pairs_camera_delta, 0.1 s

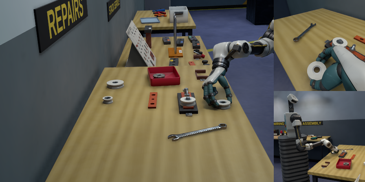R 315 41 1390, 30 93 -21, -89 19 -41, 50, tips 15 12 124, 24 77 125, 7 77 125, -10 41 58, -21 40 53. Base. Camera 534, -4 -94 -33

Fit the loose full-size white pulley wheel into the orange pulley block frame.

position x=-1 y=-14 z=-5 rotation rx=-0.1 ry=+0.0 rz=+0.0 grip=-14 thumb thumb_x=+1 thumb_y=+14 thumb_z=-2 index index_x=-1 index_y=-7 index_z=-1 middle middle_x=-1 middle_y=-7 middle_z=-2 ring ring_x=-1 ring_y=+1 ring_z=-2 little little_x=+0 little_y=+1 little_z=-2 | base forward=+0 left=+0 turn_left=+0.0
